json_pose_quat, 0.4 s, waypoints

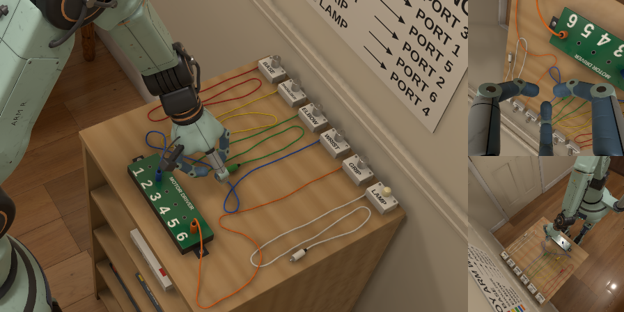R 411 -12 129, 26 -34 -90, 8 94 -33, 24, tips 0 -20 132, 17 10 132, -17 10 132. Base. Camera -89 -635 1249, 39 46 -80, 84 -53 11
{"arm": {"position": [0.411, -0.012, 0.129], "rotation": [0.137, 0.019, 0.975, -0.173], "gripper": 0.024, "thumb": [0.000, -0.020, 0.132], "index": [0.017, 0.010, 0.132], "middle": [-0.017, 0.010, 0.132]}, "base": [0.000, 0.000, 0.000]}

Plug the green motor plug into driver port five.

{"arm": {"position": [0.484, 0.028, 0.116], "rotation": [-0.018, -0.118, 0.990, -0.079]}}
